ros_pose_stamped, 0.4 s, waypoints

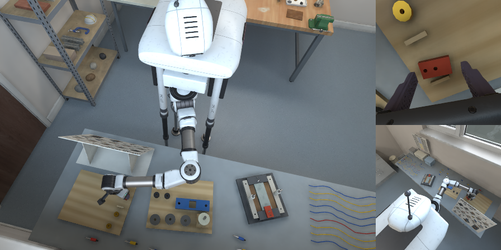R 700 -227 49, 0 0 -100, -24 -97 0, 72. Base. Camera 888 141 1284, -48 -8 -87, -22 98 3
pose: {position: {x: 0.7000, y: -0.2266, z: 0.0492}, orientation: {x: -0.992, y: 0.122, z: 0.002, w: 0.000}}
gripper: {position: 0.0719}
base: {forward: 0.0000, left: 0.0000, turn_left: 0.000}

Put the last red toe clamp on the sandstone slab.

pose: {position: {x: 0.6988, y: -0.2206, z: 0.0224}, orientation: {x: -0.992, y: 0.122, z: 0.002, w: 0.000}}
base: {forward: 0.0000, left: -0.0001, turn_left: 0.000}
